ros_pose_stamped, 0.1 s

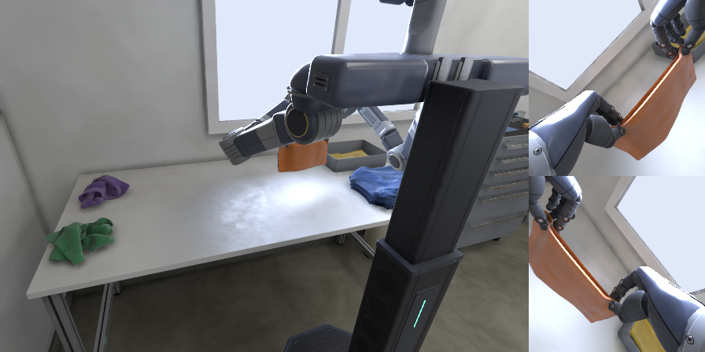R 601 -183 1048, 5 2 -100, 91 42 5, 2, tips 16 37 124, 22 54 126, 8 54 126, -12 47 122, -27 49 109. L 579 20 1049, 5 -1 -100, -97 23 -5, 1, tips 15 -36 124, 21 -53 126, 4 -51 127, -13 -48 122, -27 -49 109. Base. Camera -472 560 1491, 82 -35 -46, -37 -93 4
right_pose: {position: {x: 0.6013, y: -0.1828, z: 1.0478}, orientation: {x: 0.539, y: 0.842, z: 0.022, w: 0.014}}
right_gripper: {position: 0.0019}
right_thumb: {thumb_x: 0.0157, thumb_y: 0.0373, thumb_z: 0.1238}
right_index: {index_x: 0.0216, index_y: 0.0540, index_z: 0.1257}
right_middle: {middle_x: 0.0082, middle_y: 0.0545, middle_z: 0.1263}
right_ring: {ring_x: -0.0124, ring_y: 0.0473, ring_z: 0.1220}
right_little: {little_x: -0.0273, little_y: 0.0489, little_z: 0.1092}
left_pose: {position: {x: 0.5792, y: 0.0199, z: 1.0492}, orientation: {x: -0.619, y: 0.785, z: -0.020, w: 0.018}}
left_gripper: {position: 0.0014}
left_thumb: {thumb_x: 0.0155, thumb_y: -0.0356, thumb_z: 0.1240}
left_index: {index_x: 0.0215, index_y: -0.0525, index_z: 0.1263}
left_middle: {middle_x: 0.0044, middle_y: -0.0515, middle_z: 0.1271}
left_ring: {ring_x: -0.0126, ring_y: -0.0477, ring_z: 0.1218}
left_little: {little_x: -0.0272, little_y: -0.0493, little_z: 0.1091}
base: {forward: 0.0000, left: 0.0000, turn_left: 0.000}

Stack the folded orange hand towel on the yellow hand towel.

right_pose: {position: {x: 0.6031, y: -0.1855, z: 1.0474}, orientation: {x: 0.539, y: 0.842, z: 0.022, w: 0.014}}
right_gripper: {position: 0.0000}
right_thumb: {thumb_x: 0.0217, thumb_y: 0.0789, thumb_z: 0.0997}
right_index: {index_x: 0.0189, index_y: 0.0289, index_z: 0.1127}
right_middle: {middle_x: 0.0052, middle_y: 0.0391, middle_z: 0.1184}
right_ring: {ring_x: -0.0121, ring_y: 0.0465, ring_z: 0.1212}
right_little: {little_x: -0.0280, little_y: 0.0494, little_z: 0.1091}
left_pose: {position: {x: 0.5808, y: 0.0197, z: 1.0486}, orientation: {x: -0.620, y: 0.785, z: -0.019, w: 0.019}}
left_gripper: {position: 0.0000}
left_thumb: {thumb_x: 0.0217, thumb_y: -0.0790, thumb_z: 0.0989}
left_index: {index_x: 0.0182, index_y: -0.0244, index_z: 0.1112}
left_middle: {middle_x: 0.0052, middle_y: -0.0344, middle_z: 0.1175}
left_ring: {ring_x: -0.0125, ring_y: -0.0472, ring_z: 0.1215}
left_little: {little_x: -0.0270, little_y: -0.0499, little_z: 0.1090}
base: {forward: 0.0211, left: -0.0385, turn_left: -0.010}
